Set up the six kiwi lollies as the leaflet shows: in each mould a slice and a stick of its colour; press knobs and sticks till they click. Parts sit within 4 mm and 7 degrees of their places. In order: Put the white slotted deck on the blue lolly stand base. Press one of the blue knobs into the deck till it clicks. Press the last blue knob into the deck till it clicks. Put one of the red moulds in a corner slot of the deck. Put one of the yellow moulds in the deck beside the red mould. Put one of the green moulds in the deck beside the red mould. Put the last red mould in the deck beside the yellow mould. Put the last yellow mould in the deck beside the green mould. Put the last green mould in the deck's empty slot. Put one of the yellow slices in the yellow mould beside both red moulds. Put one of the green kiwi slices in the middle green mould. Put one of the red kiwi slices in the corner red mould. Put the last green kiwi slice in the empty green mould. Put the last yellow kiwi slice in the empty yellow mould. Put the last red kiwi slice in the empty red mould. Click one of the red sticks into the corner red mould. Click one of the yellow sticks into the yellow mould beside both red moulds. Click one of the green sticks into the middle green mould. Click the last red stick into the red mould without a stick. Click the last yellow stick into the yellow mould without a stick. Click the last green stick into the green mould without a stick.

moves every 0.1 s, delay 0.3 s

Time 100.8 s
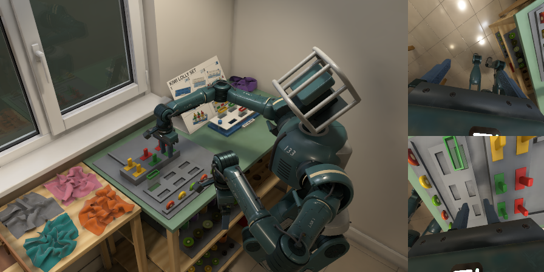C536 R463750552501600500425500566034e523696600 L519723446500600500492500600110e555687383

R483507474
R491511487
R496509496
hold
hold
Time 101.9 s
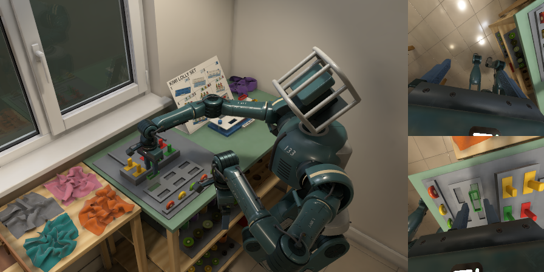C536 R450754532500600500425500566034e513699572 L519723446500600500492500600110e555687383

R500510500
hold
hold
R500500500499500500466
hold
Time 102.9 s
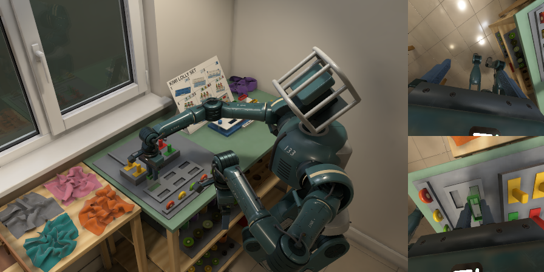C536 R450763532500600500425500566021e513703573 L519723446500600500492500600110e555687383

R502476502
R509475512
R518483522
R526490533
R532495540
R535497543
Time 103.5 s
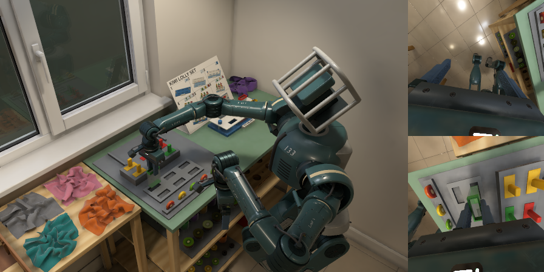C536 R452756534500600500425500566021e514700577 L519723446500600500492500600110e555687383

R535497543
R534497542
R534498543500501499500
R535498543e537496539
R535498543
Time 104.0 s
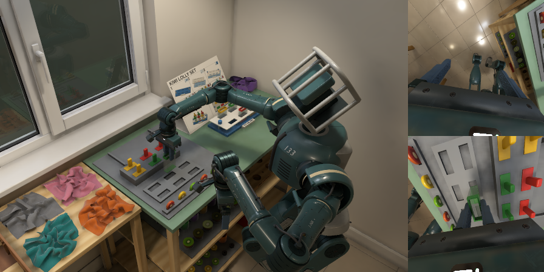C536 R469753555499600500425499566021e525698604 L519723446500600500492500600110e555687383

R535497543
R535498543
R535497543
R534497543
R534497543
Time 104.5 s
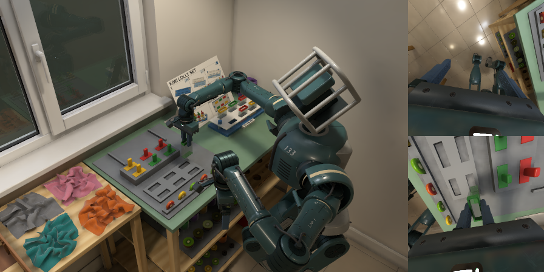C536 R487751577499600500425500566021e546697624 L519723446500600500492500600110e555687383

R534498543
R535497543
R535497543
R534497542
R534498542501501500500
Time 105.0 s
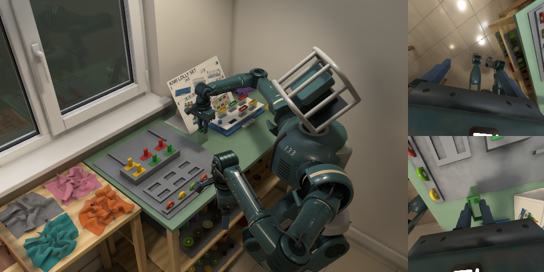C536 R506750600499600500425500566021e571700636 L519723446500600500492500600110e555687383

R535498543
R535497543
R534497543e538507493
R534498542
R532499539
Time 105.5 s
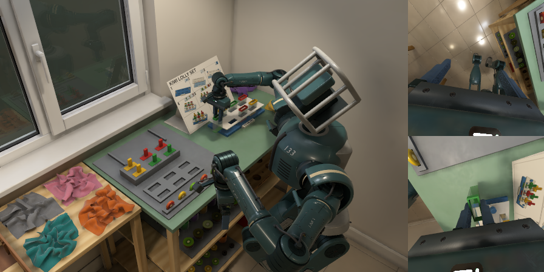C536 R524748623499600500426499567021e597702638 L519723446500600500492500600110e555687383

R529501534
R519505523
R509510513
R503508505
R501503501500501500500
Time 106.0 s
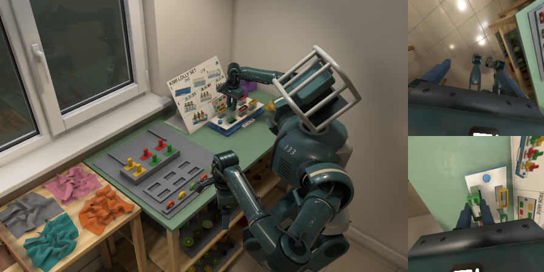C536 R542748644500600500426500567021e615705634 L519723446500600500492500600110e555687383

hold
hold
hold
R498501499
R498503499500501500500
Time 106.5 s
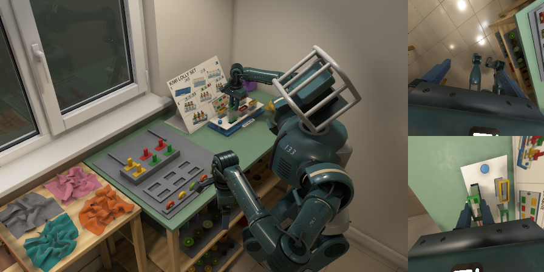C536 R544751647500600500426500568021e617705633 L519723446500600500492500600110e555687383

R499510500
R500516500e499502500
R500520500e502504499
R500520500e502503499
R500518500e500500500
R500516500e500501500
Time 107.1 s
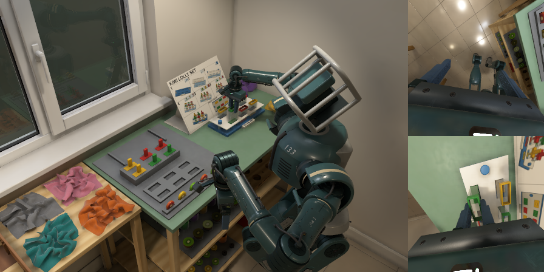C536 R544755647500600500427500568021e617705633 L519723446500600500492500600110e555687383

R500509500
hold
hold
R500500500
R500500500500500499513
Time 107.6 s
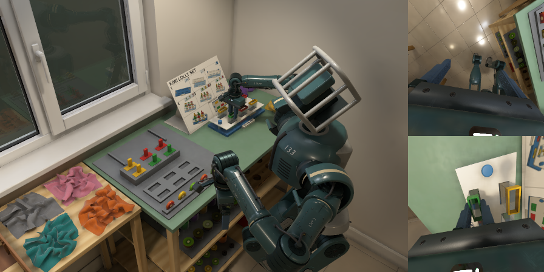C536 R544763647500600500427500568021e617706633 L519723446500600500492500600110e555687383

hold
hold
hold
hold
hold
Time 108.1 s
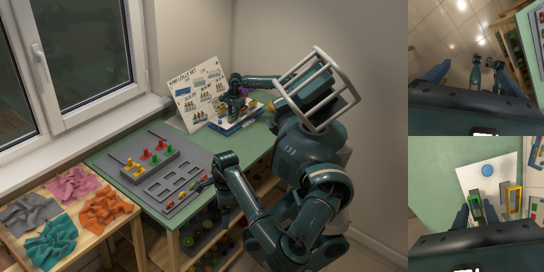C536 R544763647500600500427500568034e617706633 L519723446500600500492500600110e555687383

R500486500
R500472499500501500515
R499472494500503500500
R498482489500505500500
R496492483500509500500
R495499477499514500500e496503501
R493503469499517500500e497505501
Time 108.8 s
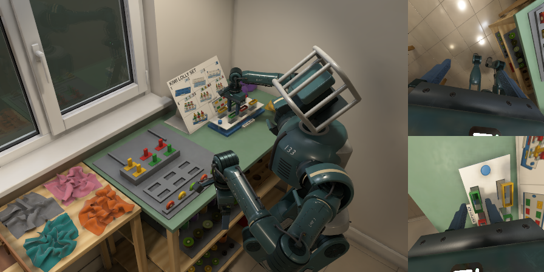C536 R544755646500600500428500570046e617705633 L519723446500600500492500600110e555687383

R492505464500518500500
R492505464500518500500
R493505466500519500500
R494505469499519500500
R494505471499519500500
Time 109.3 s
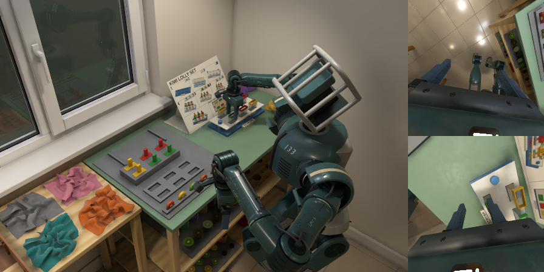C536 R541754632500600500448500585049e615705634 L519722446499600500492500600110e555686383

R494504470500519500500e486501504
R493504469500519500500e482502504
R493505468499519500500
R493505467499519500500
R494505467500518500500
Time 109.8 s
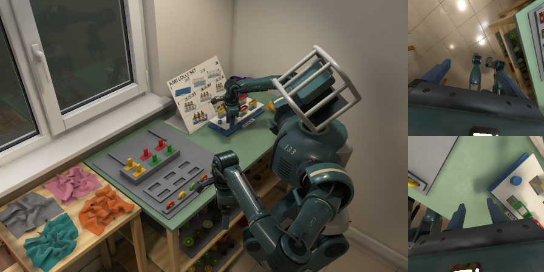C536 R537756616500600500480500598049e609704636 L519723446500600500492500600110e555687383

R493505467500518500500
R493505467500519500500
R493505467500519500500
R493505467499519500500
R493505467499519500500
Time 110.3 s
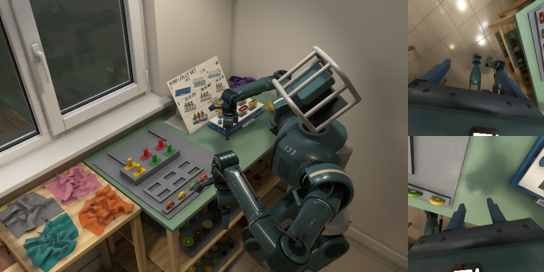C536 R534759598500600500514500599049e597703638 L519723446500600500492500600110e555687383

R493505467500519500500
R494505468500519500500
R495505473500518500500
R495505479499515500500
R496509485499509500500
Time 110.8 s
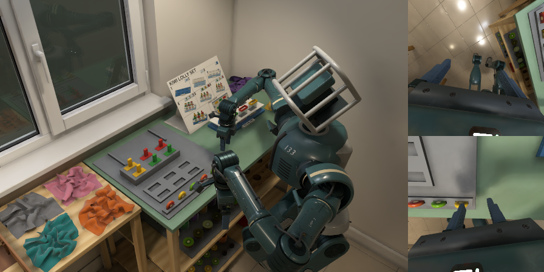C536 R530762580500600500548500588049e578701637 L519723446500600500492500600110e555687383

R498513490
R499509495500501500500
hold
R500500500
hold
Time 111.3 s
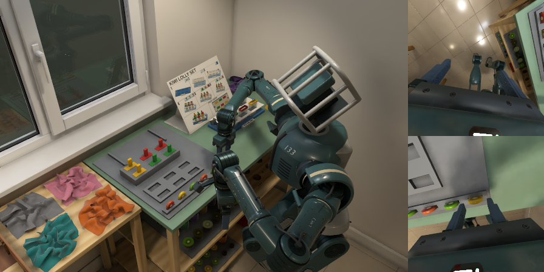C536 R528766570500600500565500576049e565701634 L519723446500600500492500600110e555687383

hold
R500511500e496498500
R500521500
R500521500
R501517500
R500509499
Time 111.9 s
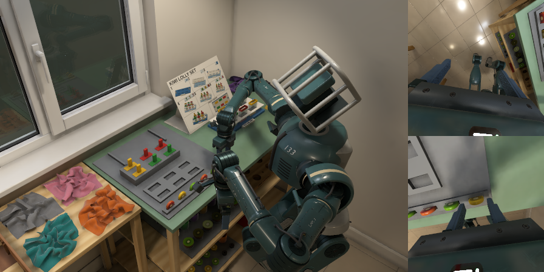C536 R528768570500600500566500575049e564701634 L519723446500600500492500600110e555687383

hold
R500500500
R500500501500500500493
hold
R500500500
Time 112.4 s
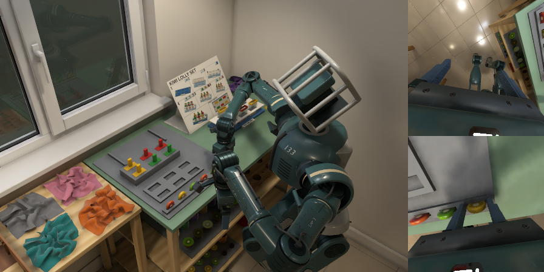C536 R528776569500600500566500575049e562703633 L519723446500600500492500600110e555687383

hold
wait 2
R500500500500500500497
hold
hold
R500501500
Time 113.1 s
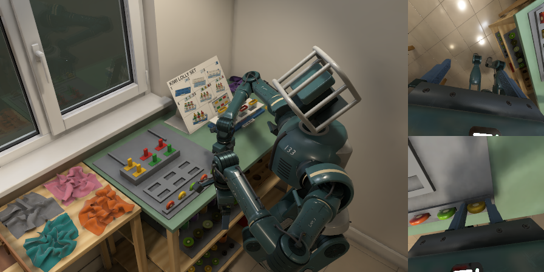C536 R528776569500600500566500575042e562703633 L519723446500600500492500600110e555687383

R500502500
hold
hold
hold
R500491500
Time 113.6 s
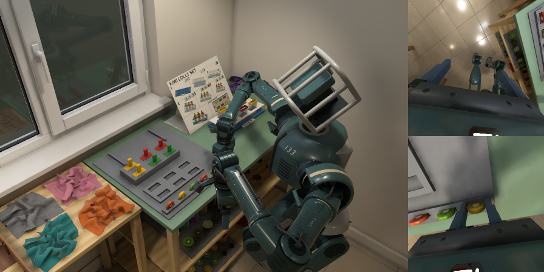C536 R528776569500600500566500575040e562703633 L519723446500600500492500600110e555687383

R501481501
R502477505
R505479511
R510484524
R515489536
R518491545
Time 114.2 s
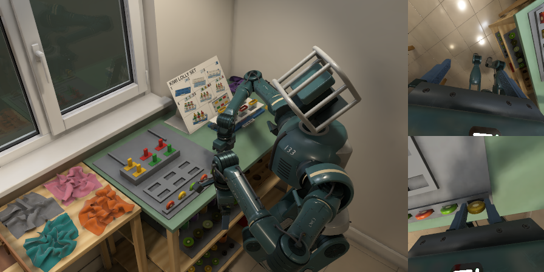C536 R528770570500600500566500575039e565702634 L519723446500600500492500600110e555687383

R520492549
R521491552e567507496
R522491552501501500500
R522492551
R521492551
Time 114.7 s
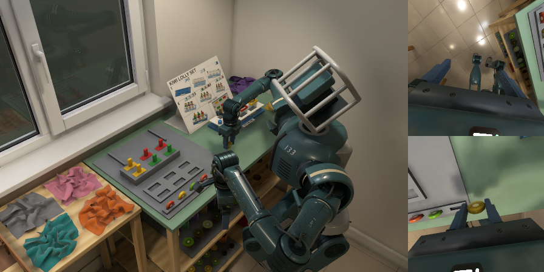C536 R536763590500600500566500575039e593702638 L519723446500600500492500600110e555687383

R521491551e539505485
R521491551e531506486
R521491551500501500500e526502487
R521491551e520501489
R521491551e516500491
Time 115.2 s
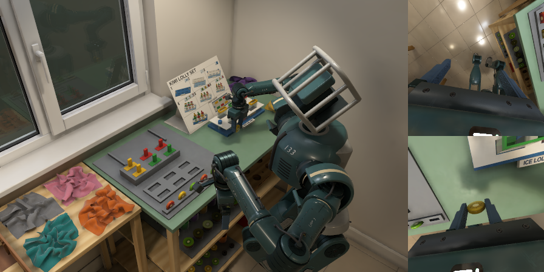C536 R548759617500600500566500575039e621705632 L519723446500600500492500600110e555687383

R521492551e510500494
R521491550e507499496
R521491550501501500500e502496499
R521492551e499496501
R521492551e494497504
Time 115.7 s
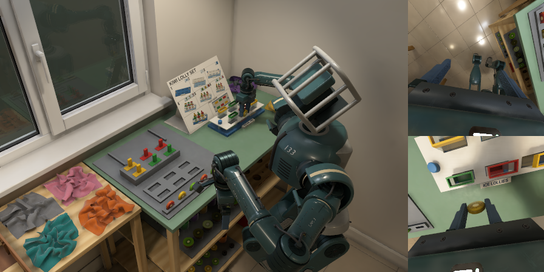C536 R559754644500600499567501574039e631706626 L519723446500600500492500600110e555687383

R519494548e492497505
R517497542e489496507
R511503529
R505509516
R501508506
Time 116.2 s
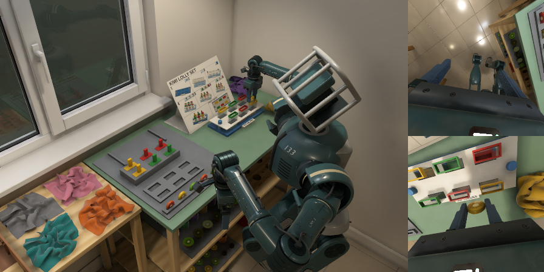C536 R571750671500600499568501573039e630704627 L519723446500600500492500600110e555687383

hold
hold
hold
hold
R499502502
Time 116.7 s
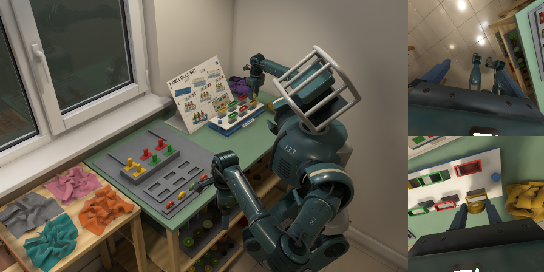C536 R574752679500600500568500574039e628704628 L519723446500600500492500600110e555687383

R499504504
R500508503
R500512501
R500512500
R500510500
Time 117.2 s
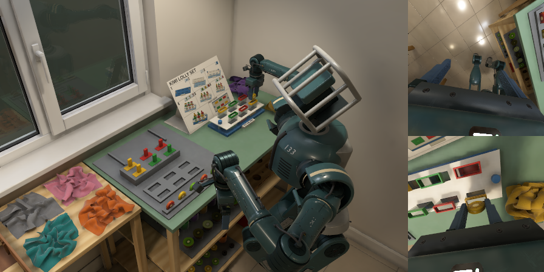C536 R573753680500600500568500573039e627704629 L519723446500600500492500600110e555687383

hold
R500502500
hold
hold
R500501500
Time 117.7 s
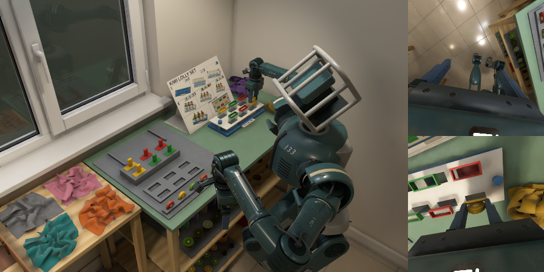C536 R573758680500600500568500573039e627705629 L519723446500600500492500600110e555687383

R500502500
hold
hold
R500500500
hold
hold
hold
R500500500500500500505
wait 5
R500498500500500500504
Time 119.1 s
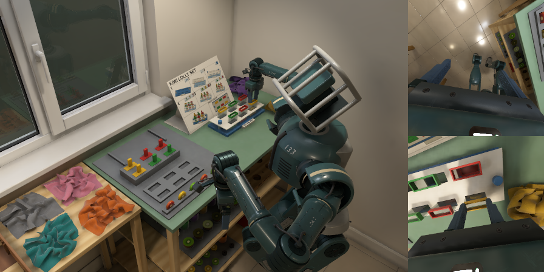C536 R573758680500600500568500574044e627705629 L519723446500600500492500600110e555687383

R501492498
R504488495502500502500
R507489491505500505500
R510493487507500507500
R511496485507500508500
R510497486506500507500
